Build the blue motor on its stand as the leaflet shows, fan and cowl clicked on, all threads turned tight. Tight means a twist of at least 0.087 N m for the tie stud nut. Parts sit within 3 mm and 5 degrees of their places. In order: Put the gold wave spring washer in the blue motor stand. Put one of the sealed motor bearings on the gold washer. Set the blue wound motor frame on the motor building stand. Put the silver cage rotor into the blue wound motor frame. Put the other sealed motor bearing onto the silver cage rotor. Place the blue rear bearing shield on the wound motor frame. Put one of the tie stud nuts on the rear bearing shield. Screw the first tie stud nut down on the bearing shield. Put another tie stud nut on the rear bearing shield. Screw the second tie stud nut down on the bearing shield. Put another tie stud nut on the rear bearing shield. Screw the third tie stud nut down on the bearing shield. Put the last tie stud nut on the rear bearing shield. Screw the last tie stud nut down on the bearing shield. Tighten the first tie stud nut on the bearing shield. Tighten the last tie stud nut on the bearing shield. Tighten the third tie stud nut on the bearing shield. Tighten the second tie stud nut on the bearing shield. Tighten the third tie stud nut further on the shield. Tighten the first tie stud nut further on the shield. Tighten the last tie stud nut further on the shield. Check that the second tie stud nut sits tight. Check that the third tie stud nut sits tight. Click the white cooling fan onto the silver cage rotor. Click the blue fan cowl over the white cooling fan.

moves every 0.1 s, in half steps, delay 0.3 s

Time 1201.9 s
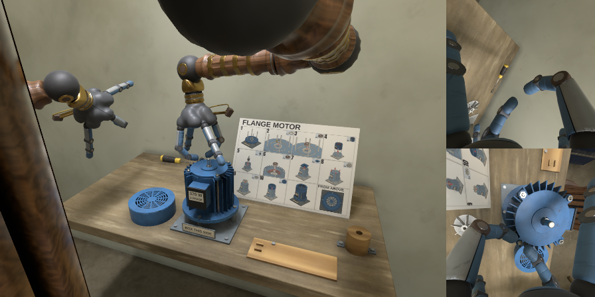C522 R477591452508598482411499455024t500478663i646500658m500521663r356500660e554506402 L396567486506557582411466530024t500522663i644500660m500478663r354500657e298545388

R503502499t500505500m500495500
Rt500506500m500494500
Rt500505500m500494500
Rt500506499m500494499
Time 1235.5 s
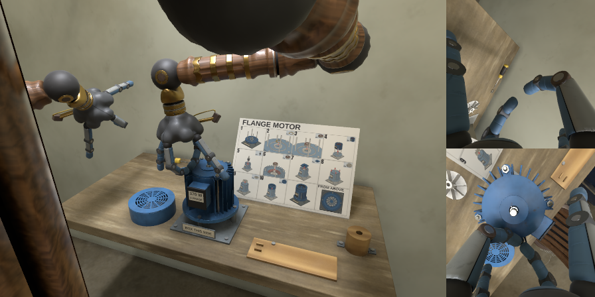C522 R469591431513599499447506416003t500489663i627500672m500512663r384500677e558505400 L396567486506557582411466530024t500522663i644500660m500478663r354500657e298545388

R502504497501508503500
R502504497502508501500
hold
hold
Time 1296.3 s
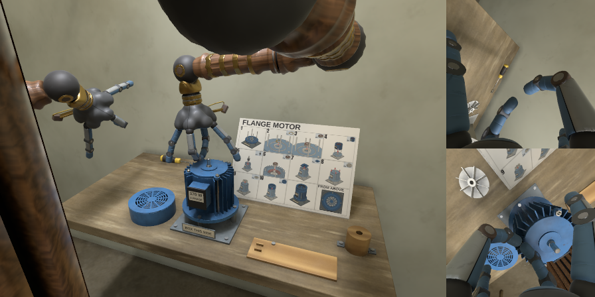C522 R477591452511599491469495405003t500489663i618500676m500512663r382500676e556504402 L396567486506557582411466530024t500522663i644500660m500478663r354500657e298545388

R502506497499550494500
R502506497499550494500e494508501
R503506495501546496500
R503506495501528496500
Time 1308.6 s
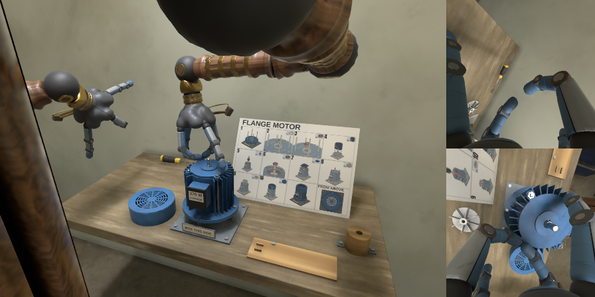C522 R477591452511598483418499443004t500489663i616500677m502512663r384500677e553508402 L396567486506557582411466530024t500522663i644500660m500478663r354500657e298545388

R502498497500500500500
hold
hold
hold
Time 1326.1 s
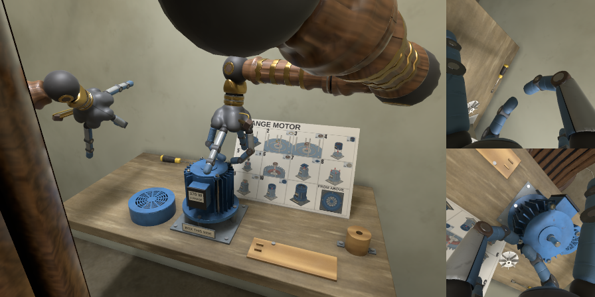C522 R498591443489599488410496543015t500483663i646500658m500518662r354500658e579518378 L396567486506557582411465530024t500522663i644500660m500478663r354500657e298545388

Rt500505500m500494500
Rt500502500m500494499
Rm500498498
R501500498500502500500t500503497i497500502m500495495r503500503
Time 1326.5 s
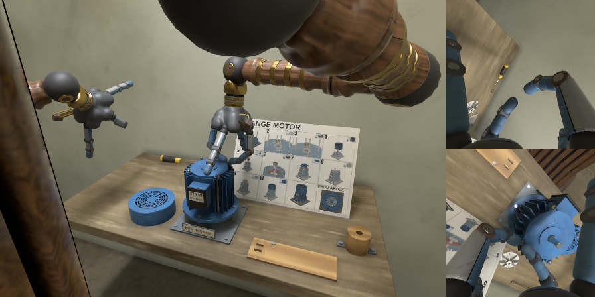C522 R499591443489599488410496543006t500488663i646500658m500513663r354500657e579518378 L396567486506557582411466530024t500522663i644500660m500478663r354500657e298545388

R502500497500506500500i495500505r507500506
R502500497500506500500t500504497i492500506m500495497r508500506
Ri492500506m500494496r507500506
Rt500505497i492500506m499493496r508500506
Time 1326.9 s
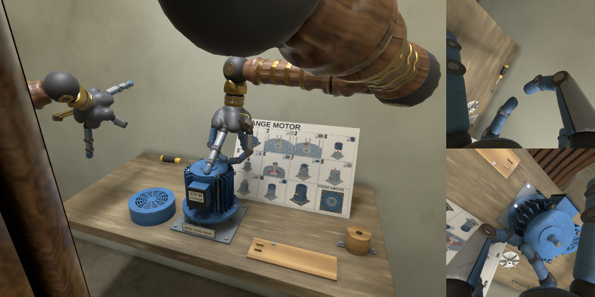C522 R499591443489599488410496544004t500489663i644500659m500512663r355500659e579518378 L396567486506557582411466530024t500522663i644500660m500478663r354500657e298545388

Rt500505496i492500505m499492495r508500506
Ri492500505m499491494r504500503
R501500498500502500500t500506495i496500503r502500501
Ri501500500m499490493r499500499
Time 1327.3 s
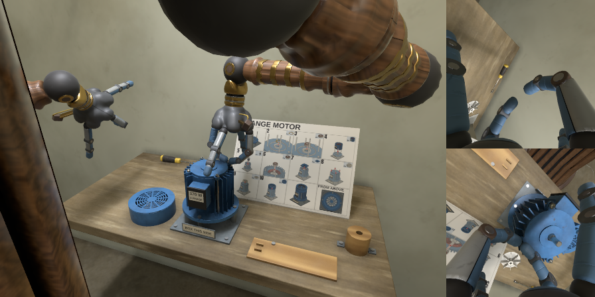C522 R499591443489599488411496546004t500489663i635500666m500512663r365500667e579518377 L396567486506557582411466530024t500522663i644500660m500478663r354500657e298545388

R501500498500502500500t500507494i503500498m499489492r498500498
R501500498500504500500i503500498m499488492r498500499
R501500498500504500500t500508494m499488491
R501502498500504500500t500509493m499487490
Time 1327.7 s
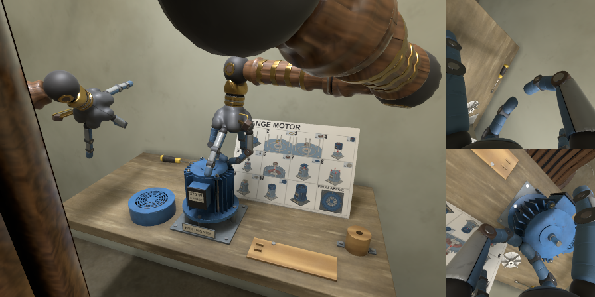C522 R499591443489599488412496547003t500489663i631500669m500512663r368500668e579518377 L396567486506557582411466530024t500522663i644500660m500478663r354500657e298545388

R501502498500504500500m499486490r499500499
hold
R501502498500504500500t500510492i499500500m499485489
Ri499500501m499484488r502500501
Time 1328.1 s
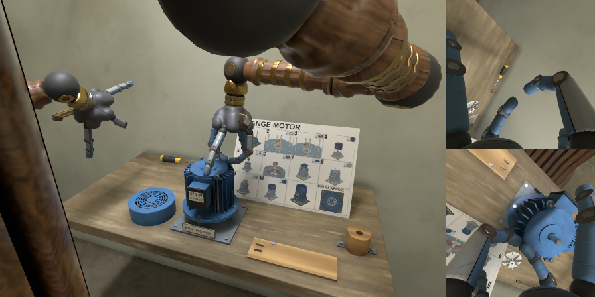C522 R499591443489599488413496549003t500489663i633500668m500512663r366500668e579519377 L396567486506557582411466530024t500522663i644500660m500478663r354500657e298545388

R501502498500504500500t500511491i499500501m499483487r503500502
hold
R501502498500504500500t500512490i498500501m499482486r503500502
hold
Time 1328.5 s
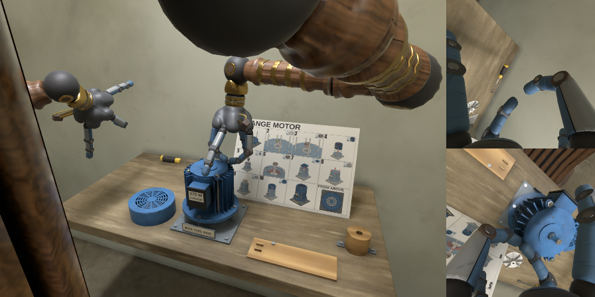C522 R499591443488599488414496551003t500489663i633500668m500512663r366500667e580519377 L396567486506557582411466530024t500522663i644500660m500478663r354500657e298545388

R501502498499504502500t500513489i498500501m499481484r503500501
hold
R501502498500504500500t500514488i498500501m499479483r502500501
hold
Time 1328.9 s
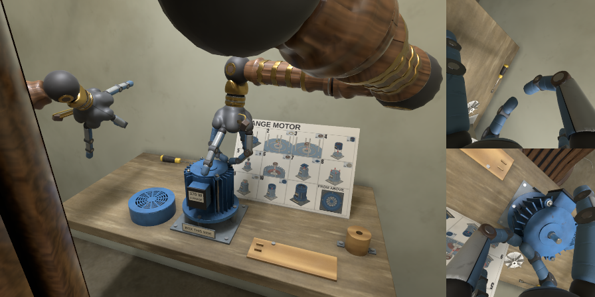C522 R499591443488599488416496553003t500489663i630500669m500512663r369500669e580519377 L396567486506557582411466530024t500522663i644500660m500478663r354500657e298545388

R501502498498504499500t500515487i498500501m499478481r501500501
hold
R501502498500504500500t500516486i498500501m499477480r502500501
hold
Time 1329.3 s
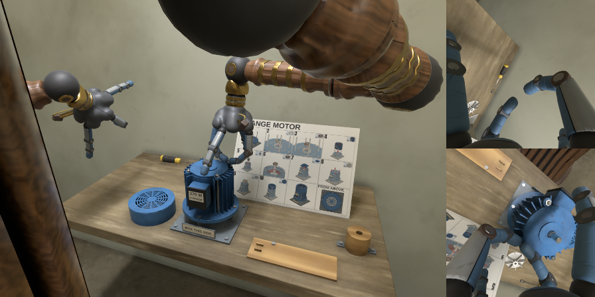C522 R499591443487598488417496556003t500489663i628500670m500512663r372500670e580520376 L396567486506557582411466530024t500522663i644500660m500478663r354500657e298545388

R501502498500504500500t500517485i498500501m499476478r502500501
hold
R501502498500504500500t500518484i498500502m499474477r502500501
hold
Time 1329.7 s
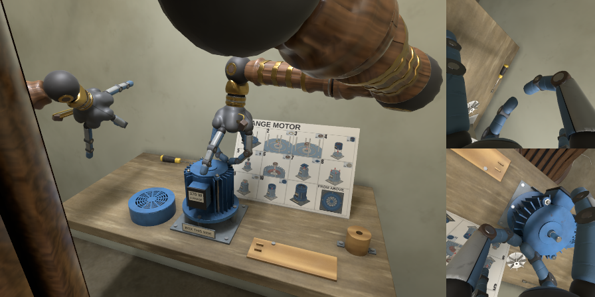C522 R499591443487598488418497558003t500489663i627500671m500512663r374500671e580520376 L396567486506557582411466530024t500522663i644500660m500478663r354500657e298545388

R501504498500504500500t500518483i497500502m499473475r502500502
Re499498502
Rt500519482m499472474r502500501
hold
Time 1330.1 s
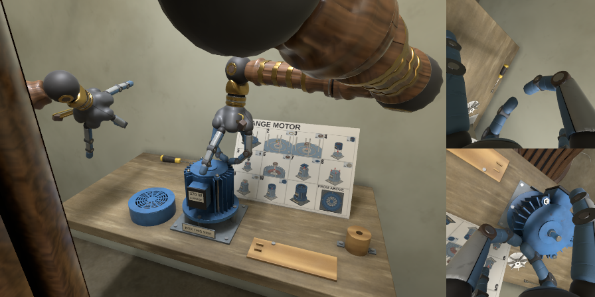C522 R499591443487598488420497560003t500489663i625500673m500512663r375500672e580520376 L396567486506557582411466530024t500522663i644500660m500478663r354500657e298545388

Rt500520481i498500501m499471472r502500501
hold
R501504498500502500500t500521480i498500501m499470471r502500501
R501504498499508502500
R501504498497512501500t500522479i498500501m499469469r503500501
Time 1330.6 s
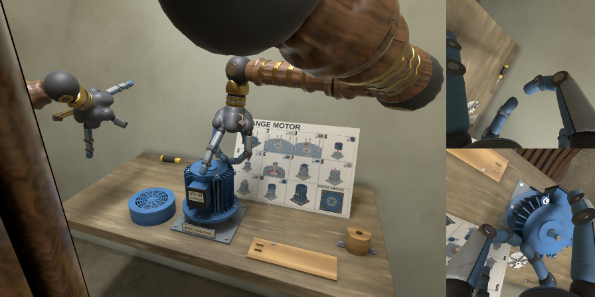C522 R499591443487598488420497560003t500489663i622500674m500512663r378500674e580520376 L396567486506557582411466530024t500522663i644500660m500478663r354500657e298545388

R501504498497514501500
R501504498498516499500t500522478i497500501m499468468r502500501
R501502498500516500500
R501502498499516502500t500523477i498500501m499467466r502500501
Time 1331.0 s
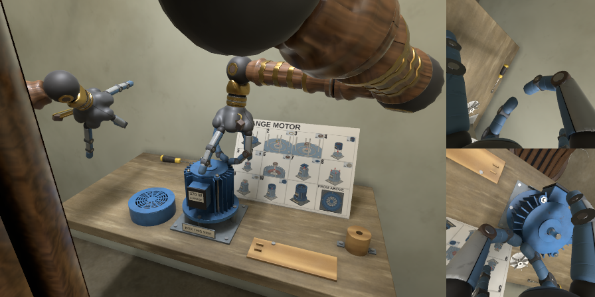C522 R499591443486598488424497565003t500489663i620500675m500512663r381500675e580520376 L396567486506557582411466530024t500522663i644500660m500478663r354500657e298545388

R501504498499516502500
R501504498498514499500
R501502498498508499500i498500501m499466466r502500501
hold
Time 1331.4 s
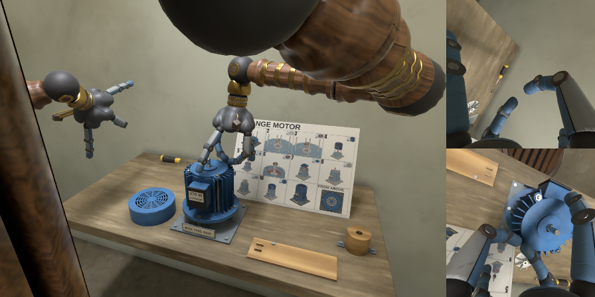C522 R499591443484598489432498574003t500489663i618500676m500512663r382500676e580522375 L396567486506557582411466530024t500522663i644500660m500478663r354500657e298545388

hold
hold
R501498498
hold
hold
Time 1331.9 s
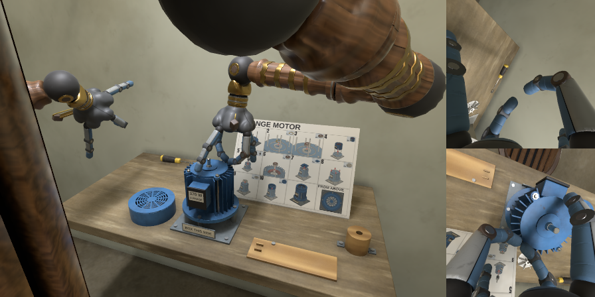C522 R499591443484598489436498577003t500489663i616500677m500512663r384500677e580522374 L396567486506557582411466530024t500522663i644500660m500478663r354500657e298545388

Rt500524475
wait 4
Rt500518483m499475477
R502500497t500506495m500492494
R502502497t500499500m500501500
Rt500498500
Rt500497500m500502500
Rt500497500m500503500
Rt500494500i507500497m500507500r493500497
R499500497t500492500i517500491m499510500r483500491
